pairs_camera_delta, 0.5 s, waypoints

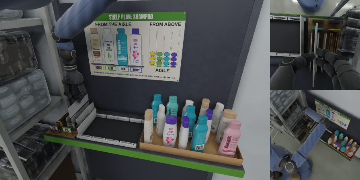R -327 54 921, 2 89 45, -97 -10 23, 0, tips 0 -11 176, 15 9 178, -15 9 177. Base. Camera 605, -2 -89 -45

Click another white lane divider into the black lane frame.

position x=+116 y=+40 z=-56 rotation rx=+0.2 ry=-1.0 rz=+0.8 thumb thumb_x=+0 thumb_y=+26 thumb_z=-15 index index_x=+0 index_y=-22 index_z=-11 middle middle_x=+0 middle_y=-20 middle_z=-9 | base forward=+0 left=+0 turn_left=+0.1
